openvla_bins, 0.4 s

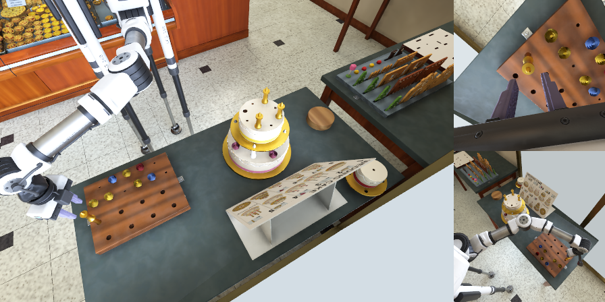R -460 172 667, 4 53 85, 3 -85 53, 36. Base. Camera 825, -3 -54 -84

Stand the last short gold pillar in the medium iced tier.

126 134 136 128 128 128 83 128 128 128
